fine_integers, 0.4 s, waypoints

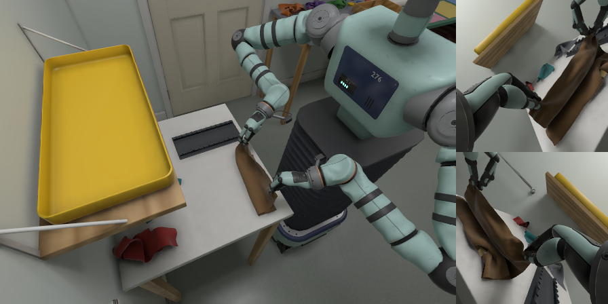R 400 -96 81, 44 16 -88, 83 31 47, 0, tips 11 36 103, 16 44 105, 3 44 104. L 404 103 86, 44 -16 -88, -83 30 -47, 0, tips 11 -34 106, 19 -41 105, 4 -41 107. Base. Camera 676 337 709, -26 -53 -80, -91 40 3
39979,-9581,8142,16022,23030,5761,0,1083,3569,10344,1631,4367,10518,301,4383,10448,40399,10300,8601,-16111,22983,-5661,0,1128,-3364,10597,1886,-4095,10517,404,-4089,10706,0,0,0

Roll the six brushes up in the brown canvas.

42881,-9647,9091,17234,23318,4284,0,1394,4942,9756,1628,3333,10109,349,3992,10233,43301,10434,9426,-17315,23248,-4234,0,1311,-4761,10196,1702,-3310,10218,375,-3508,10400,-14,1,0
